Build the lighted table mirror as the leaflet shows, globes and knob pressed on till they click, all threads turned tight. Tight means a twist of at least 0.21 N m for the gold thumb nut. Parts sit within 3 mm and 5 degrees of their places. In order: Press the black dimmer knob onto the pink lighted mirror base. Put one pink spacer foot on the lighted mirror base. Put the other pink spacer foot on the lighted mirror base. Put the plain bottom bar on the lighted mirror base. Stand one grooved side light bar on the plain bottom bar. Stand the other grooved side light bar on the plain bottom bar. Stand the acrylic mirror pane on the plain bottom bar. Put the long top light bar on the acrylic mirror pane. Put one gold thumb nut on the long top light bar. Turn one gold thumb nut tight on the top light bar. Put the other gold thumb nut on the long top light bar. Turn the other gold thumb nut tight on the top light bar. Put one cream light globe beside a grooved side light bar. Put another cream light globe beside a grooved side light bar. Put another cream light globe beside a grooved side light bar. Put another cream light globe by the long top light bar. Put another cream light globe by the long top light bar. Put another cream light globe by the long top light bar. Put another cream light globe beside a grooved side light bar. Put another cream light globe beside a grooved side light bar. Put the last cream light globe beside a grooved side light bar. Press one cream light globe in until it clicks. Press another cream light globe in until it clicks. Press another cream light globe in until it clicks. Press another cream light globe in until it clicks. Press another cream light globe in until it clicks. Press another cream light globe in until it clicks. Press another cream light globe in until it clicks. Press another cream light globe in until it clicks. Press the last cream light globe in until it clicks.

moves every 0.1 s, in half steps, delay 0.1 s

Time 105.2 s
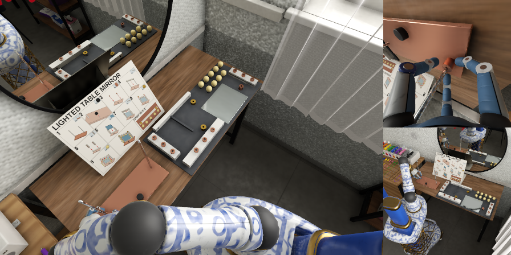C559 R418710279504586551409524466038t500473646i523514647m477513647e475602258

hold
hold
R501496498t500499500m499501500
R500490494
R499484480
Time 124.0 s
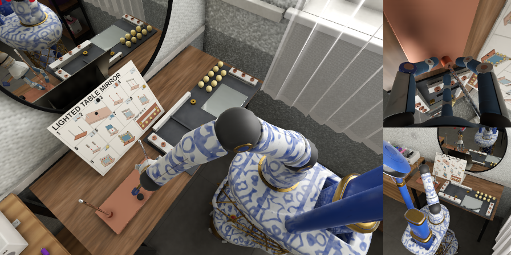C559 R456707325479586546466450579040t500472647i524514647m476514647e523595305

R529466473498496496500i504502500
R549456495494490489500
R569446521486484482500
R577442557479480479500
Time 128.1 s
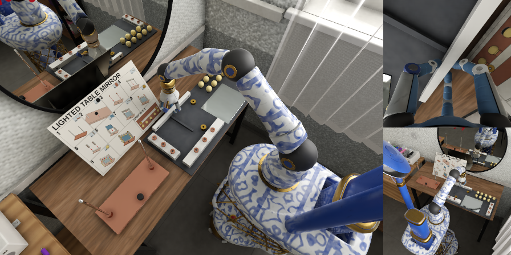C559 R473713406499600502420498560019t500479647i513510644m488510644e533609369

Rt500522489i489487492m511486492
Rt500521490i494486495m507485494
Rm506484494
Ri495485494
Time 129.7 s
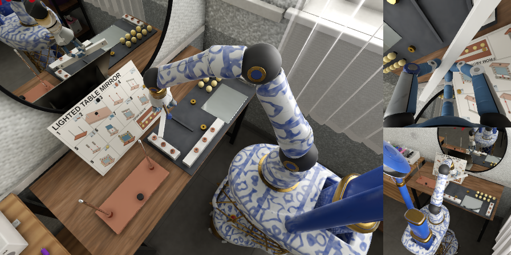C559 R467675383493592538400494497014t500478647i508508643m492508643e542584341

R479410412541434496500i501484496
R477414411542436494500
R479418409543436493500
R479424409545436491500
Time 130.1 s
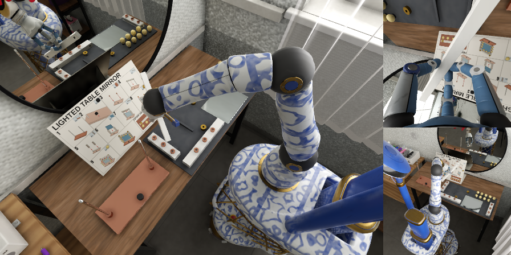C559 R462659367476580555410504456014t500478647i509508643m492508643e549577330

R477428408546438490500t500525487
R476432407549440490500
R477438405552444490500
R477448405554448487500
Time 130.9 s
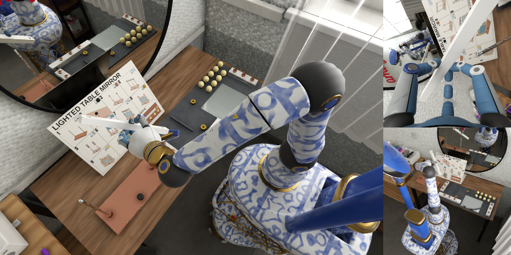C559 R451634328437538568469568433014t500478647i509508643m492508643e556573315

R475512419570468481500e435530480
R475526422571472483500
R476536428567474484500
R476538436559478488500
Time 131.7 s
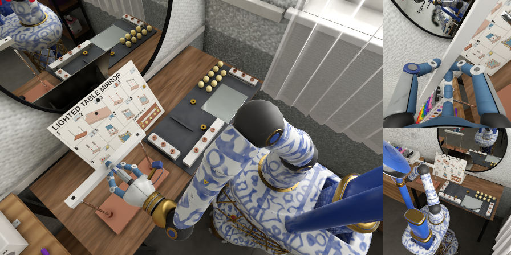C559 R440644302420499560497600499015t500478647i510508643m492508643e532587304

hold
hold
Rt500525486m500483495
R500498500
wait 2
R500498500
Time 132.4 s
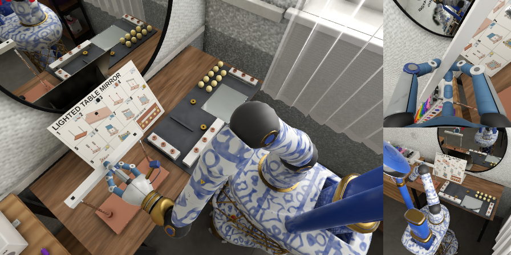C559 R439645302419498559498600500015t500478647i510508643m492508643e530589304

hold
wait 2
R503512503502502504500
R506524502502502507500
R504526501502502507500
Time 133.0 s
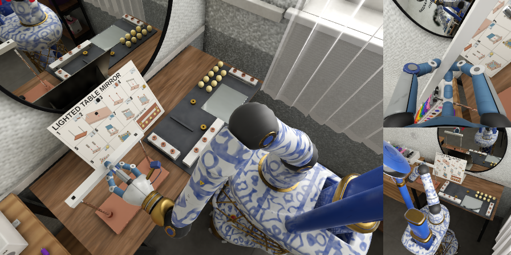C559 R439646303420497559496600501015t500478647i510508643m492508643e529589304

R502518501
R500514500
R500512500
hold
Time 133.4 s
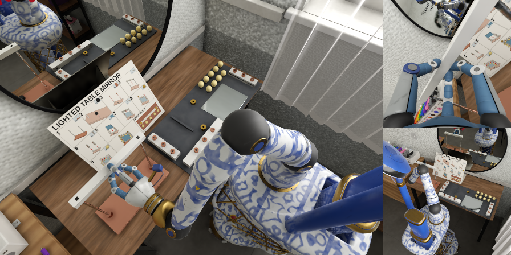C559 R439651303420494560494600501015t500478647i510508643m492508643e526593302

hold
hold
R500502503494500498500
R500502503487500497500
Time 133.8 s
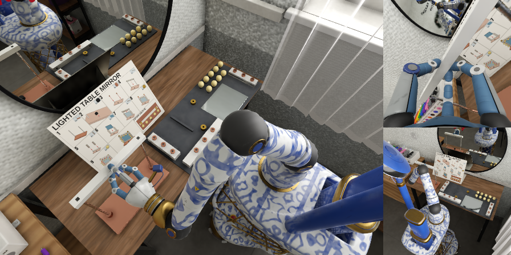C559 R439651303420496560495600500015t500478647i510508643m492508643e526593303

R500504503490500496500
R500508503
R502508501
R500508500
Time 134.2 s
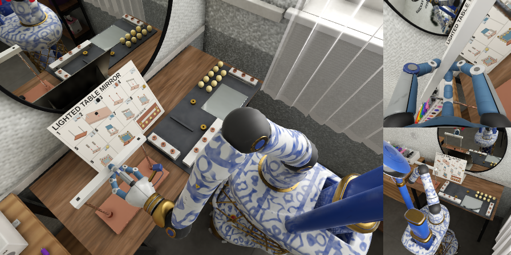C559 R439653303420500560496600496015t500478647i510508643m492508643e526592303

R499506502
R500506503501500498500
R502506501504500498500
R500506500506500500500
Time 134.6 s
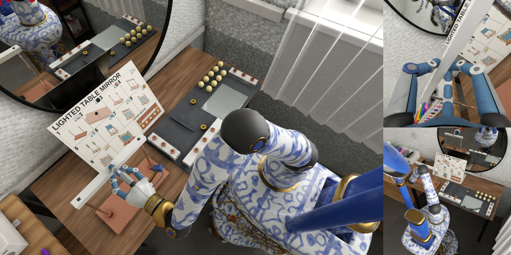C559 R439653303420499560496600497015t500477647i510507643m492507643e526593303

R500506500m499485496
hold
hold
R500494500502500501500
R500486500506500505500
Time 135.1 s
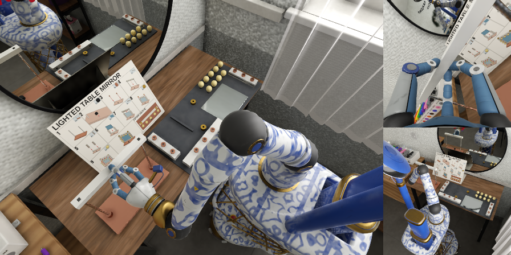C559 R439654303420497560496600499015t500477647i510507643m492507643e525594302

R501488498510500506500
R501496498513500506500
R500504497510500504500
R500508500
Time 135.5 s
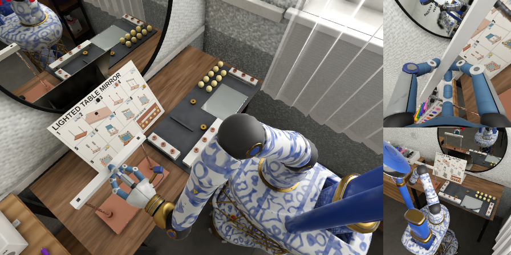C559 R439652302420490559492599506015t500477647i510507643m492507643e524595301

R500508500
R500508500499500502500
R500506500
R502506501
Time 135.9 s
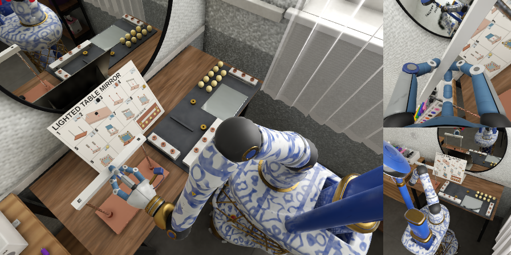C559 R439654302420489559491599507015t500477647i510507643m492507643e523597300

R502504501497500500500
R500502500494500500500
R500498500494500500500
hold
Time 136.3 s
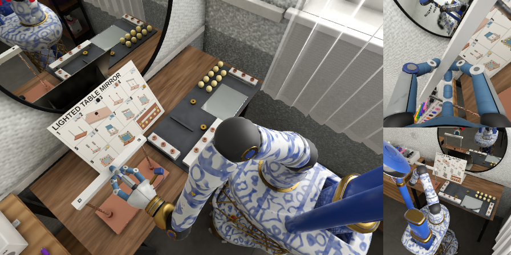C559 R439654302420490560491600504015t500477647i510507643m492507643e523597300

hold
hold
hold
R500514500497500495500t500521490i497493496m502492497
R500528500494498489500t500507497i500496499m500496499
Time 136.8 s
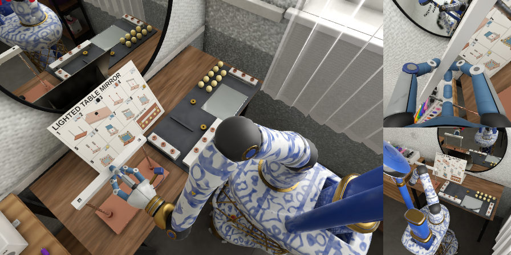C559 R439655302420492560492600503015t500477647i510507643m492508643e523596301

R499548502494498489500t500499500i501500500m499500500e485514508
R499564502495500490500t500498500e472530505
R496586502492500488500t500498500i502500500m497500500
R497600503488500484500t500498500i503501500m497501500
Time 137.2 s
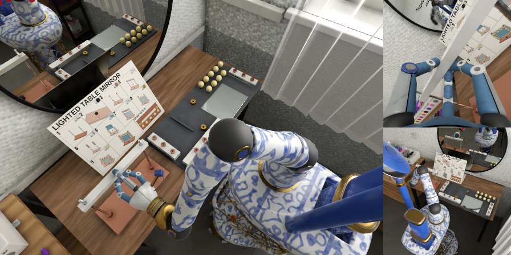C559 R439666302420500559499600499018t500475647i510508643m492509643e520600301

R496608505483500477500t500495500i508504501m491503501
R496610505480500472500t500491499i515507502m483507502
R497606503478498470500t500494500i518508503m480508503
R497600503478500473500t500499500i511504502m481507502e475532526
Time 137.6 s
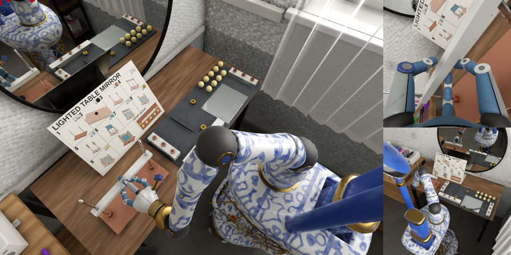C559 R437692303422523557518597485042t500467647i523514645m477514645e512610303

R499580502483500480500m492503501e479530521
R500560500489500485500m498500501e485524514
R501540498494498492500i500499501m503498501
R500528500i499499501m504498501
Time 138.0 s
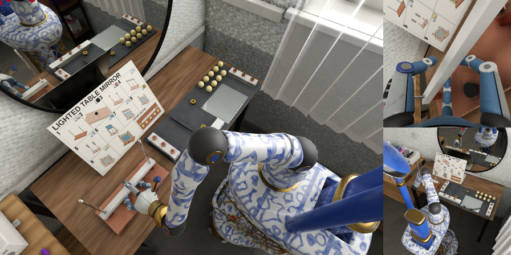C559 R437706303425536555528593477051t500469647i528516646m469518647e509615305

R502516501m504498500
hold
hold
hold
R507498495
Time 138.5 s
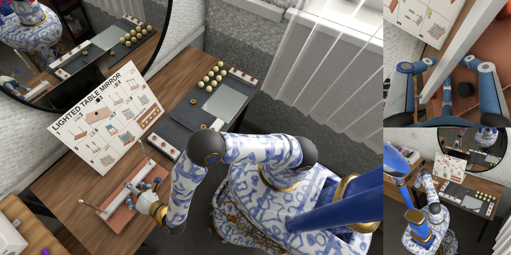C559 R437709303425537554529593477047t500469647i527515647m473516647e508617305

R515498489
R524494481
R532488475t500498500i502501500m498501500
R538478469t500493500i507504500m494504500
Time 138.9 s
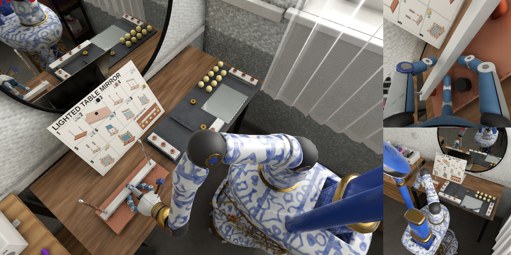C559 R440708301425537554529593477047t500469647i527515647m473516647e508617304

R544470472500502497500t500487500i511507500m489506500
R559456499502508489500t500488500i511507500m489506500
R577448533503516479500e539430529
R583454573501522469500e543426554
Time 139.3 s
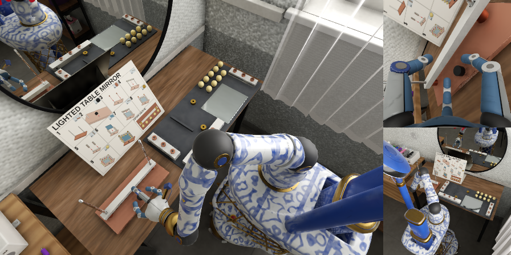C559 R452701298428541557533591476071t500456647i537522647m463521647e515606304

R580466603499526462500
R580476615496528459500
R582482615492528458500
R585488615485528460500
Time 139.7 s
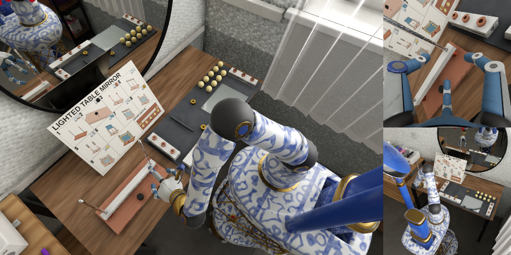C559 R468695316448555565548582469075t500455647i540523647m461523647e523594314

R588490615482530463500
R589490613478534467500
R588492612474536472500
R587494616472540478500
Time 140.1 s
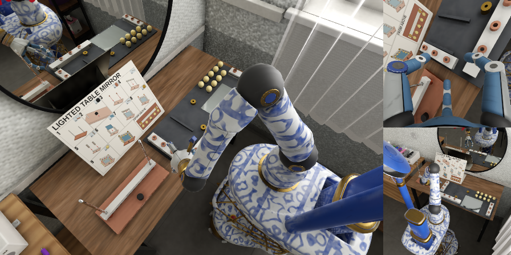C559 R487694339478573565559563450075t500455647i540523647m460523647e537583327

R584494619472542483500
R580494621475546492500
R577494621477548496500
R576494623480548498500
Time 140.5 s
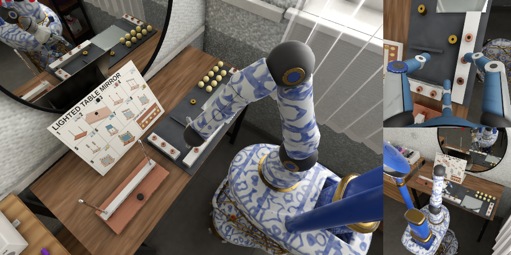C559 R508693367507586550543542420075t500455647i540523647m460523647e555577338

R576492623483546501500
R579492623486548504500
R580490621486548507500
R580490621486548507500e539514558
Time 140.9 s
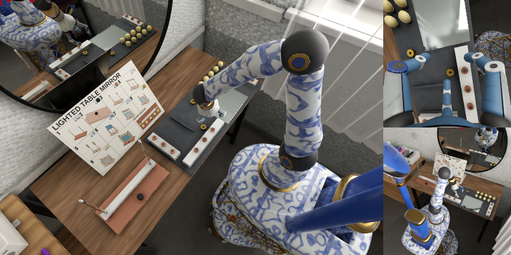C559 R525692392520592533512531406075t500455647i540523647m460523647e563577347

R581490620486548507500
R580494621486546509500
R579494623487544512500
R577496624488542514500
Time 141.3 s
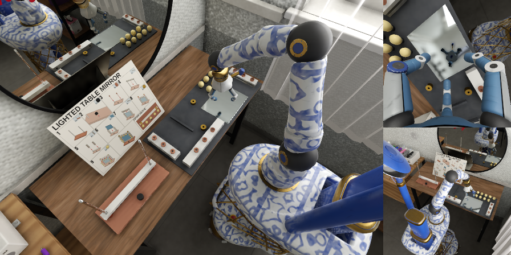C559 R542690417522596515478520404075t500455647i540523647m460523647e571583361

R577498624488538516500
R577502621491534519500
R578506620497532521500
R573514607500526521500
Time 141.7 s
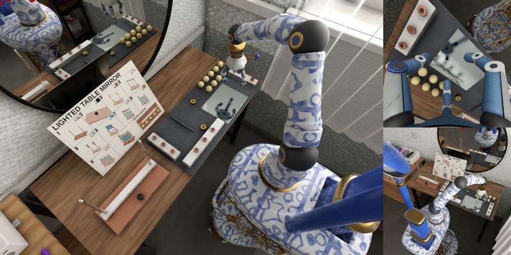C559 R558690442512599501451507413075t500455647i540523647m460523647e581594377

R565520589503520518500
R542526558505512512500
R519528530
R503520508
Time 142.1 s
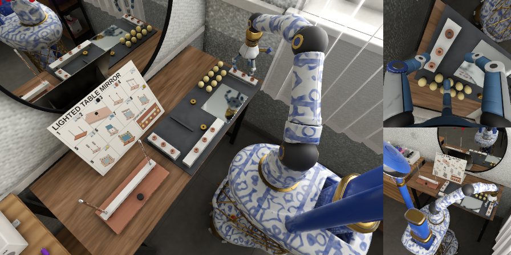C559 R570694458501600501440501420075t500455647i540523647m460523647e588604385

R500508503503500500500
hold
R498498499
R498502499i499499500m501500500
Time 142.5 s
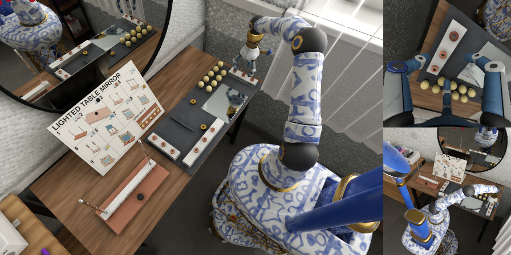C559 R570696458501600502440502420075t500455647i540523647m460523647e588604385

R499518502
R500538503
R500554503
R499558502
